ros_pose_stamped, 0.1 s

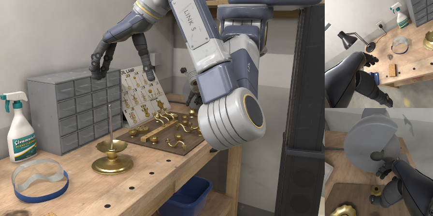R 359 -625 88, 42 -26 -87, -53 -85 0, 51, tips 15 14 125, 23 80 125, 7 80 125, -10 40 66, -21 39 60. L 322 372 414, 0 0 -100, -100 0 0, 96, tips 15 12 123, 21 -106 124, 4 -106 125, -13 -107 122, -28 -104 102. Base. Camera 47 1016 536, 27 -92 -28, -96 -28 0
right_pose: {position: {x: 0.3586, y: -0.6246, z: 0.0884}, orientation: {x: 0.929, y: -0.266, z: 0.248, w: 0.069}}
right_gripper: {position: 0.0513}
right_thumb: {thumb_x: 0.0148, thumb_y: 0.0136, thumb_z: 0.1246}
right_index: {index_x: 0.0234, index_y: 0.0799, index_z: 0.1253}
right_middle: {middle_x: 0.0065, middle_y: 0.0799, middle_z: 0.1252}
right_ring: {ring_x: -0.0097, ring_y: 0.0402, ring_z: 0.0659}
right_little: {little_x: -0.0214, little_y: 0.0388, little_z: 0.0596}
left_pose: {position: {x: 0.3217, y: 0.3723, z: 0.4137}, orientation: {x: 0.707, y: -0.707, z: 0.000, w: 0.002}}
left_gripper: {position: 0.0960}
left_thumb: {thumb_x: 0.0150, thumb_y: 0.0120, thumb_z: 0.1231}
left_index: {index_x: 0.0211, index_y: -0.1057, index_z: 0.1242}
left_middle: {middle_x: 0.0040, middle_y: -0.1062, middle_z: 0.1253}
left_ring: {ring_x: -0.0125, ring_y: -0.1069, ring_z: 0.1215}
left_little: {little_x: -0.0281, little_y: -0.1044, little_z: 0.1022}
base: {forward: 0.0000, left: 0.0000, turn_left: 0.000}

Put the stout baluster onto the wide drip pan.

right_pose: {position: {x: 0.3586, y: -0.6251, z: 0.0798}, orientation: {x: 0.929, y: -0.266, z: 0.248, w: 0.068}}
right_gripper: {position: 0.0448}
right_thumb: {thumb_x: 0.0148, thumb_y: 0.0206, thumb_z: 0.1247}
right_index: {index_x: 0.0234, index_y: 0.0749, index_z: 0.1253}
right_middle: {middle_x: 0.0065, middle_y: 0.0749, middle_z: 0.1252}
right_ring: {ring_x: -0.0098, ring_y: 0.0401, ring_z: 0.0659}
right_little: {little_x: -0.0213, little_y: 0.0388, little_z: 0.0596}
left_pose: {position: {x: 0.3217, y: 0.3722, z: 0.4137}, orientation: {x: 0.707, y: -0.707, z: 0.000, w: 0.001}}
base: {forward: -0.0003, left: -0.0001, turn_left: 0.000}
